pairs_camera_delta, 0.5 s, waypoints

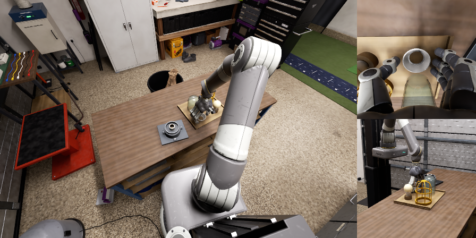R 169 -23 997, -2 59 80, -89 36 -28, 83, tips 0 -54 176, 30 52 178, 0 52 178, -30 52 178. Camera 838, 0 -58 -81

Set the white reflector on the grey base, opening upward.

position x=+0 y=+0 z=+0 grip=-17 thumb thumb_x=+0 thumb_y=+9 thumb_z=+0 index index_x=+0 index_y=-9 index_z=+0 middle middle_x=+0 middle_y=-9 middle_z=+0 ring ring_x=+0 ring_y=-9 ring_z=+0
